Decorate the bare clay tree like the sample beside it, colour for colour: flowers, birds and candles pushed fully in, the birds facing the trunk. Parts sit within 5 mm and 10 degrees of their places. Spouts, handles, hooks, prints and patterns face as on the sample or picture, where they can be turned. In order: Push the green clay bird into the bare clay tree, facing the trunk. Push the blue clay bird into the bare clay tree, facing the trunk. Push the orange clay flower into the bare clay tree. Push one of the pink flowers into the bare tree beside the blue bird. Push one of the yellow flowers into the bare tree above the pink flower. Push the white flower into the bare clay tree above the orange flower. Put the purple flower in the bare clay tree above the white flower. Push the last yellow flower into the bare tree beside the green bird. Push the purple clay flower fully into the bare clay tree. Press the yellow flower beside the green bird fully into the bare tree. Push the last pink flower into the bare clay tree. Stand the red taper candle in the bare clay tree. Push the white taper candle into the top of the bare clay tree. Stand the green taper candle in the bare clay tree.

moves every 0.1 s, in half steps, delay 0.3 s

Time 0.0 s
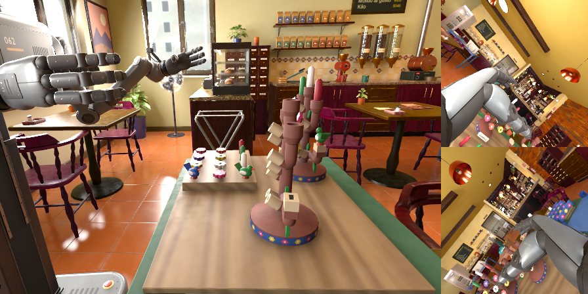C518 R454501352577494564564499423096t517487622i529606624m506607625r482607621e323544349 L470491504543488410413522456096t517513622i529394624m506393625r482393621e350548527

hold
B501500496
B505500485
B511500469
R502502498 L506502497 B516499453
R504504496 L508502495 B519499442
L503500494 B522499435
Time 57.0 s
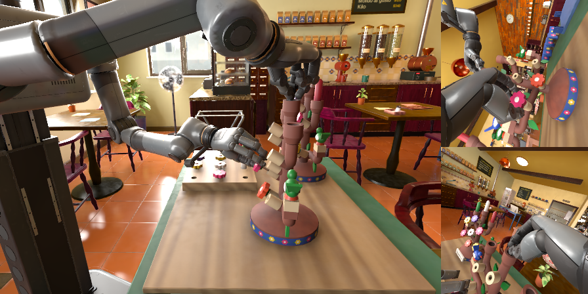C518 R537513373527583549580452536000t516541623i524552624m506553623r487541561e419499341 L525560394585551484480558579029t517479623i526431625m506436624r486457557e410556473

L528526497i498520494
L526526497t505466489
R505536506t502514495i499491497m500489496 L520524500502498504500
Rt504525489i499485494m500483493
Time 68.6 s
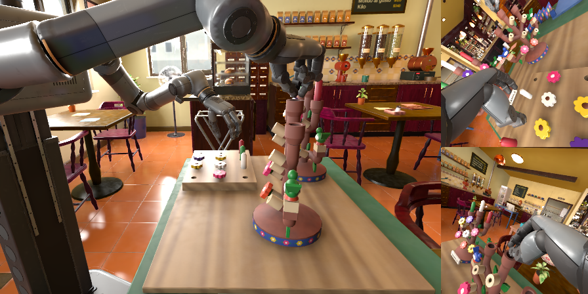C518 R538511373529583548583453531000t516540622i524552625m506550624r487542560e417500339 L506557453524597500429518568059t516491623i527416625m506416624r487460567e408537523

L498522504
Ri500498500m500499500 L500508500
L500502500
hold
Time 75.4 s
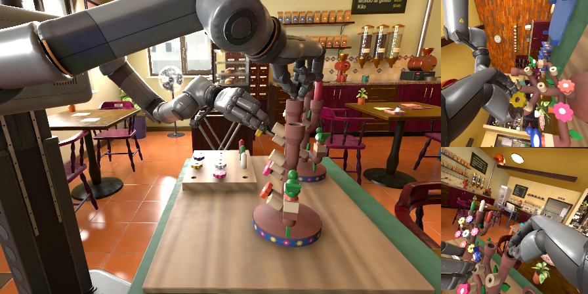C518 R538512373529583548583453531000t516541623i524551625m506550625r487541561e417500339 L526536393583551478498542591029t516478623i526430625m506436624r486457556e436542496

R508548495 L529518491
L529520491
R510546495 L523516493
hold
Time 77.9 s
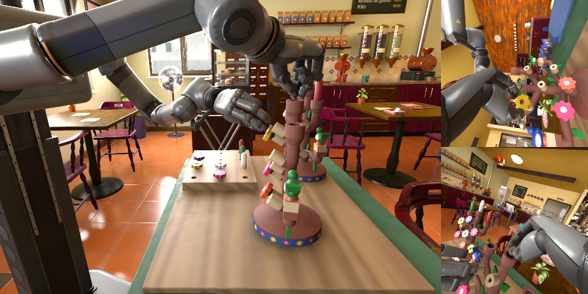C518 R538511373530582548583452530000t515540623i524551625m506550625r487541561e417500339 L526536393585548480498541591037t517480624i526427625m506427624r487460566e435544494

hold
Lt500495500i499507500m500505500
Lt500489500i499512500m500511500
Lt500488500i499512500m500512500
Lt500490500i499507499m500505500
Lt500497500i500503500m500505500
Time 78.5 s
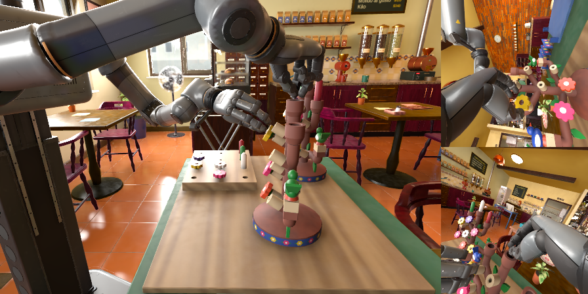C518 R538511373530582548583452530000t515540623i524551625m506550625r487541561e417500339 L525536392585548480498541591037t517480624i526427625m506427624r487460566e434544494

Lt500501500i500502500m500501500
Lt501496498i500504499m500504499r500500499
Lt500498500i500501500m500501500r500500501
Lt501495499i500502499m500502499r500500499
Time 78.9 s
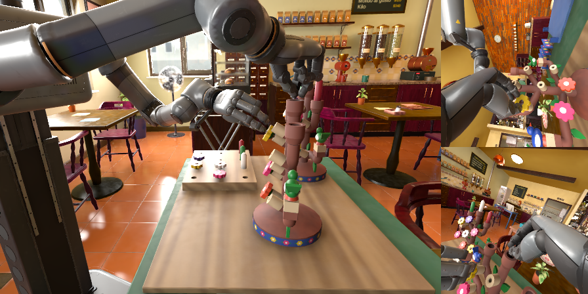C518 R538511373530582548583452530000t515540623i524551625m506550625r487541561e417500339 L525536392585548480498541591013t517468624i525439625m506438625r487460566e434544494

Lt501492498i500503499m500504499r500500498
R500506500500500502500 Lt500501500i500499500m500500501r500500501
R502518498498500502500 L502500500t499503501m500499501r500500501
R504526498498500502500 L504502498t499505502
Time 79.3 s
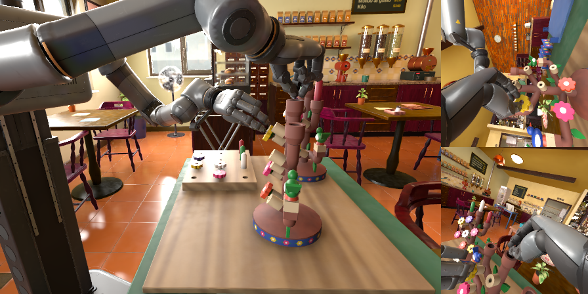C518 R538511373530582548583452530000t515540623i524551625m506550625r487541561e417500339 L525536392585548480498541591007t517465623i525442624m506440624r487460566e434544494

R506536495498500504500 L506504497
R508544495499500506500 L510508497
R507546493 L520514496500500502500
R509546493 L525518493
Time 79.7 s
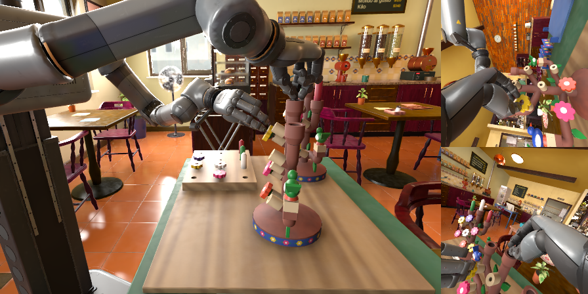C518 R538512373530583548583453531000t515540623i524551625m506551624r487541561e418500340 L525536392585548480499541591009t517466623i525441624m506440625r487460567e435544493

L527520493502500502500
L529524493502498504500i500499500
R510546495 L533528492
L533530492m500499500
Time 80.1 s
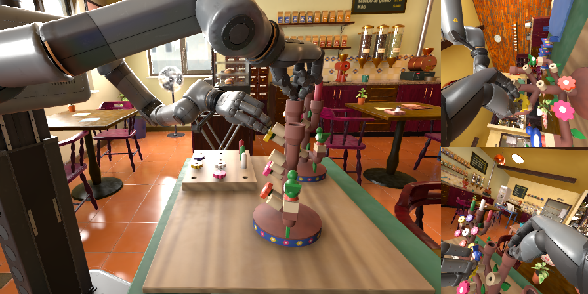C518 R538512373530583547582452531000t515541623i524551625m506551623r487541561e418500341 L527537392585548480499542591010t517467624i525441624m506440625r487460567e435544492

L532530495502500504500t503499500i500497501
Rt501507498i500495498m500491497 L524524495
Rt503518493i499489496m500486494 L516518496500500502500t504498500i500496502
Rt505528485i499483492m500481490r500500499 L510512497t504498500i500496502
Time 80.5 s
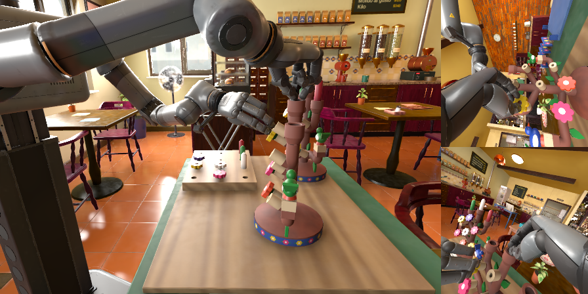C518 R538513373531583547582452531000t515541623i524551625m506555625r487541561e418500341 L528537392586548481498541591010t514468624i525442624m506441624r487460567e436544491

Rt506527486m500481491r500501497 L504506498500502500500i500496502
L502502496i500496501
Rm500483493r500501497 L504500496
Lt499501500i500501499
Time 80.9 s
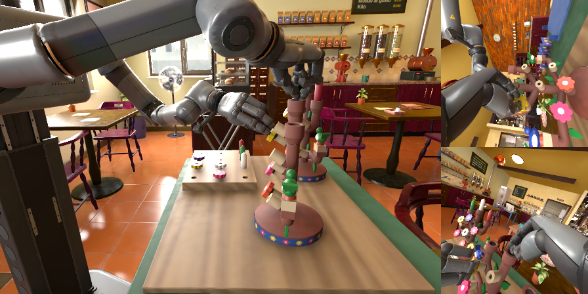C518 R539513373531583547582452531000t514546621i524550625m506553623r487541561e418500341 L528538392585548480498541591009t518466624i525440625m506440624r487460567e436544491

Li500502499
Rt505518491i499488494m500486494r500501498 L508506497
Rt504510495i499492496m500490497r500501498 Lt499500500i500501500
Rt502502498i500496498m500494499r500501498 Lt499500500i500501500
Rt501495501i500500501m500498501r500501498
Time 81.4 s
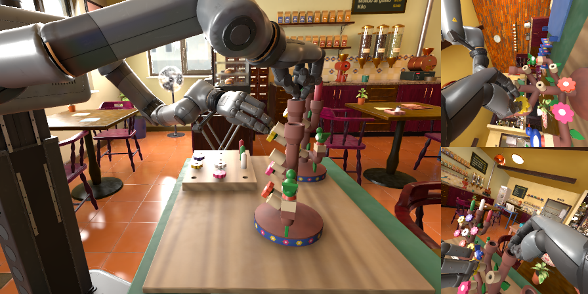C518 R539513373530583547582452531000t514546621i524551624m506553623r486543556e418500341 L527537392585548480499541591011t518466624i525439625m506440624r487460567e436544492

Rr500500501
Rr500499503 L512508497
Rr500498505 L514510495
L515510494
Rr500499503
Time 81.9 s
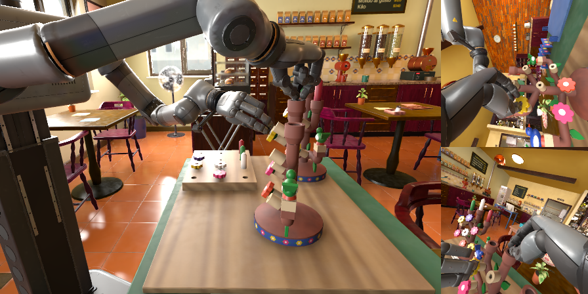C518 R539513373530583547582452531000t515541622i524552625m506553623r486543555e418500341 L527537392585548480499541591010t517466624i525440625m506440624r487460567e436544492

Rm500496501 L510508497
Rt502508497i500495498m500493499r500500502
Rt503519492i499489495m500487496r500500501
R508540495t503519492m500487495r500501497 L508506497t500504500i500496500m500496500
R506532495501502506500t502509496i500494497m500491497r500500497 L498500500t500511500i501489500m500491500
R504518498501504506500t502500500i500499500m500495500r500501497 L485492506500498504500t500516500i502484500m500486500
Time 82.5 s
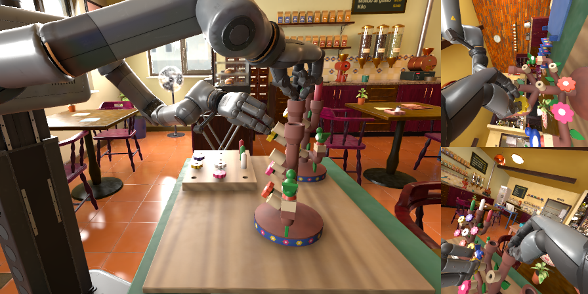C518 R539513373530583547582452531000t515541622i524551625m506554623r487541560e418500341 L528537392585548480499541591010t517466624i525440625m506440624r487460567e436544492

R500502500500508504500t501496501i500501500m500498501r500501498e492504483 L468478519501494514500t500518500i502482500m500483500
R500492502502508502500r500500499 L459472534501492524500t500516500i501485500m500484500
R498492502502504500500r500499501 L462480556501490530500m500489500
R498494502r500499503 L469494572502488534500
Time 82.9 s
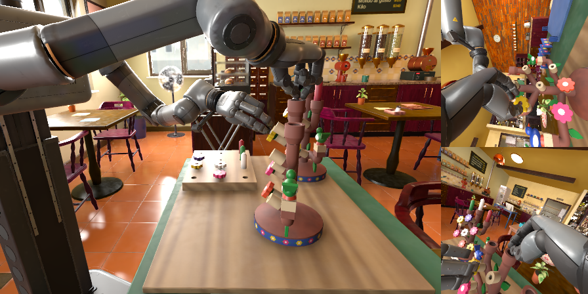C518 R539512373530583547583453530000t515543621i524551625m506552623r487542558e418500340 L526537393585549480498541591027t517475624i526431625m506432624r487460567e435544493

Ri500499500 L480508579504488534500
Rm500499499r500500502 L486522578504490534500
Rt500501500m500498499 L488532574502488534500
L485538570502488534500
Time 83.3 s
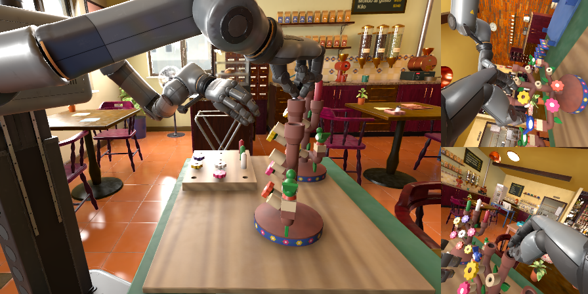C518 R539511373532583547584453526000t515540622i524552625m506551624r487542558e416501337 L519533402576564486485539591057t517490624i527417625m506417625r487460567e435540503

Ri500499500 L483544568504488534500
Rr500500501 L481548564504488534500
Ri500498500 L478552559504488534500e472492525
R500500500 L477558553504488534500
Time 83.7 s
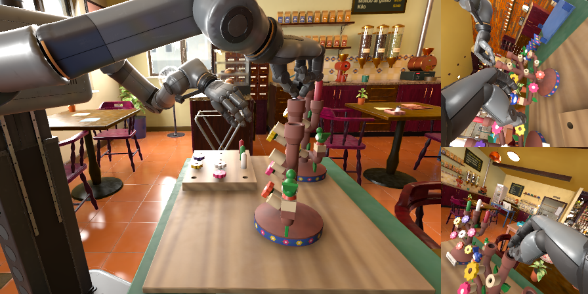C518 R539511373532583547584453526000t515540622i524551625m506550624r487542560e416501338 L514540421555583493465531589058t517491624i527416625m506416625r487460567e430534515

L477564547504488534500
L478568541504488534500
L483572530501490532500
L486568522501490530500
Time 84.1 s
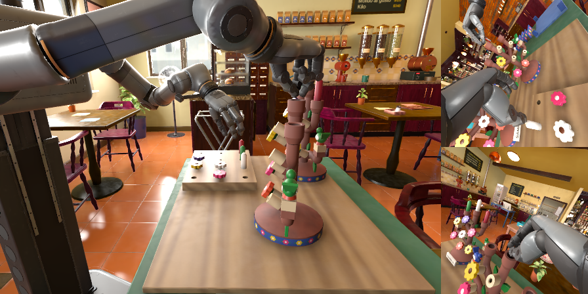C518 R539511373532583547584453526000t515540622i524551625m506550624r487542561e416501338 L508552434533595499451518585059t517491624i527416625m506416625r487460567e424532521

Rt500502500 L491556513503492524500
L496538504501494514500
Ri500499500 L500520502501498506500
L500506500
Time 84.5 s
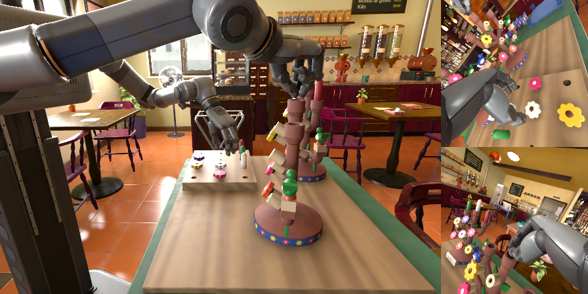C518 R539511373532583547584453526000t515539622i524550625m506550624r487542561e416501338 L503567442509600502441504581059t517491624i527416625m506416625r487460567e421532522

hold
hold
L500500500
hold
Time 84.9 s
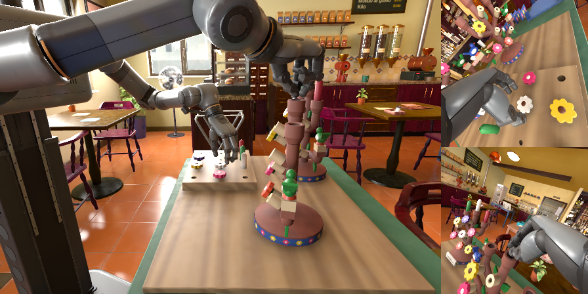C518 R539511373532583547584453526000t515540623i524550625m506550624r487542561e416501338 L502573443502600502439499580059t517491624i527416625m506416625r487460567e422533521

L498498500
R500500500 L494496503
R502500500 L492496503
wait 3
L498512500t500496500i500503500m500503500
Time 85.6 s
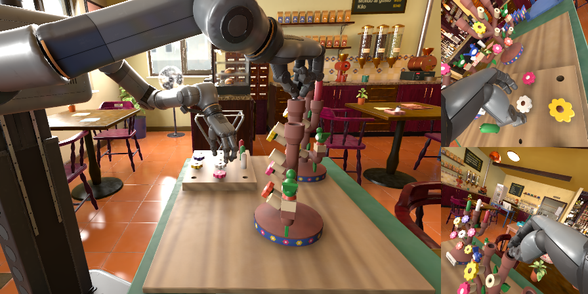C518 R539511373532583547584453526000t515540623i524550625m506550624r487542561e417500338 L502572443502600502439499580059t517491624i527416625m506416625r487460567e421533522

L496526500t500494500i500505500m500505500
L496530500
L500526500t500495500i500505500m500505500
L500514500t500496500i500505500m500505500
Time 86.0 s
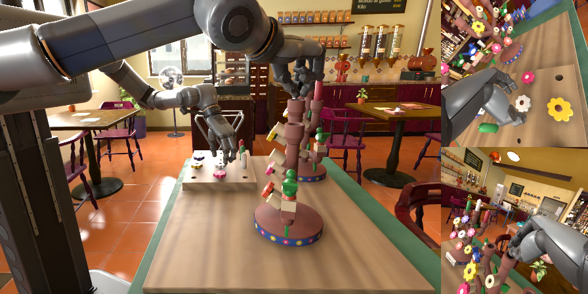C518 R539511373532583547584453526000t515540623i524550625m506550624r487542561e417500338 L501574443502600502439499580056t517490624i527417625m506417625r487460567e421533522

L500504500i500505500m500505500
Lt500496500i500505500m500505500
Lt500496500i500505500m500505500
Lt500496500i500505500m500505500
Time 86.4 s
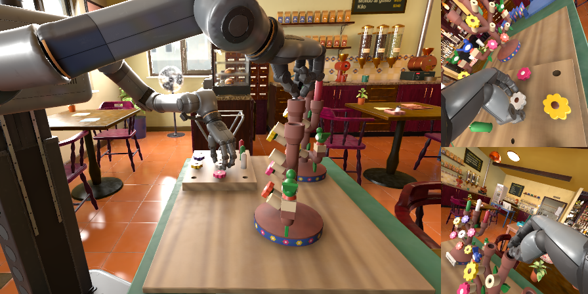C518 R539511373532583547584453526000t515540623i524550625m506550624r487542561e417500338 L501578443502600502439499580045t517484624i526423625m506422625r487460567e420534521

Lt500496500i500505500m500505500
Lt500500499i500500499m500505500
Li500499500m500505500
Lm500505500
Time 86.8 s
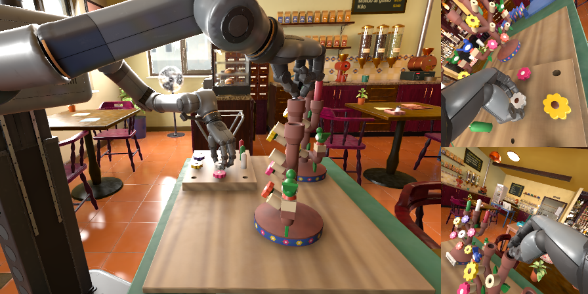C518 R539511373532583547584453526000t515540623i524550625m506550624r487542561e417500338 L501578443502600502439499580036t517481624i526428625m506429625r487460567e420534521

Lt501486498i499507499m500504498r500500499
Lt502476495i499513497m500508496r500500497
Lt501482497i499509498m500505497
Lt502481496i499510498m500508497r500500497
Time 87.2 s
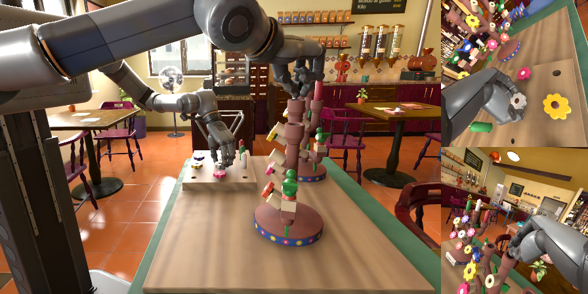C518 R539511373532583547584453526000t515540623i524550625m506550624r487542561e417500338 L501578443502600502439499580035t517482623i526427625m506433625r487460567e420534521

Lt502478495i499511498m500509497r500500497
L500498500t503476494i499513497m500511496
L500490500t503474494i499514497m500512496r500500497
L500478500t503474493r500500497
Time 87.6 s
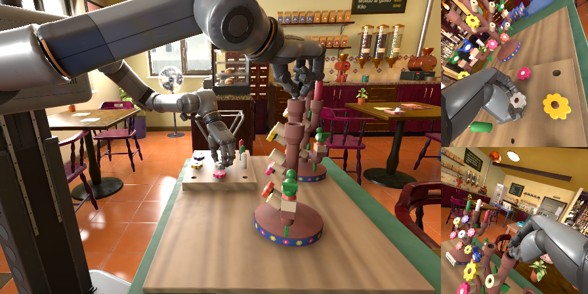C518 R539511373532583547584453526000t515540623i524550625m506550624r487542561e417500338 L501578443502600502439499580031t516479623i526429625m506433624r487460563e420534521

L500468500i499515496
L500458500500500498500t504473492m500513495r500499497
L502448496499502490500i499516496
L505440487496504482500t504472492m500514495
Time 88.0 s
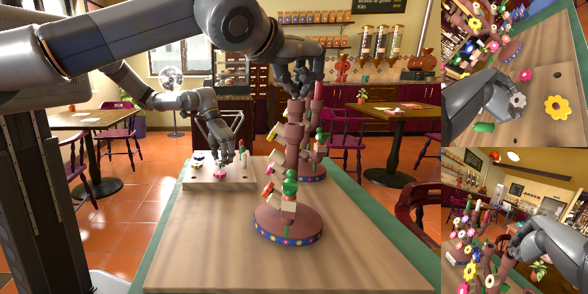C518 R539511373532583547584453526000t515540623i524550625m506550624r487542561e417500338 L501576443502600502439499580031t516478623i526429625m506433624r487460560e420533522

L509432473493504475500t504471491r500499499
L513426456493504469500t504470491
L518432442492506467500t504470490i499517495m500514494r500499499
R500500498 L519442432492506467500t504469490
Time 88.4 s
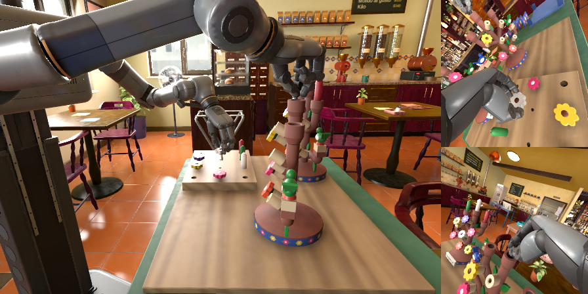C518 R539511373532583547584453526000t515540623i524550625m506550624r487542561e417500338 L502563441512599500441507581031t516478624i526429625m506433624r487459557e421532523

L516450426492506467500m500515494
L512456420492506467500t504467489i499518495m500516493
L507464417492506467500
L505470413492506467500
